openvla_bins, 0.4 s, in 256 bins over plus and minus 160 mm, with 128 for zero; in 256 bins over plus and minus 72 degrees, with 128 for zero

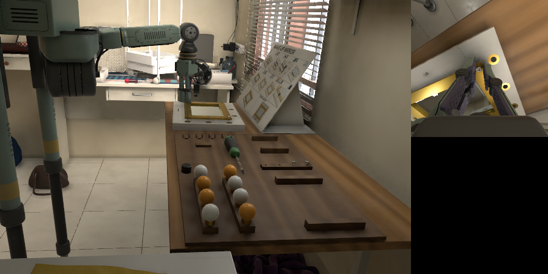R -74 -154 1367, -5 94 33, 38 -29 88, 13. Base. Camera 366, 5 -94 -33

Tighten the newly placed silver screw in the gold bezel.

127 129 128 132 48 100 27 128 128 128
